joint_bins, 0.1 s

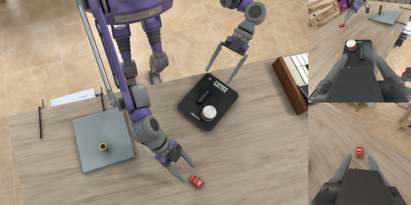R joints -3 59 110 35 44 -50, 788 -43 57, 62 43 -66, 58 -82 0, 52. L joints 20 22 135 55 71 -85, 495 183 129, 48 -62 -62, -79 -61 -1, 80. Torso joints 283. Camera 841 -186 900, -37 12 -92, 30 95 1

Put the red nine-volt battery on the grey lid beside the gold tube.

126 138 124 127 127 130 166 128 128 128 128 128 128 255 128
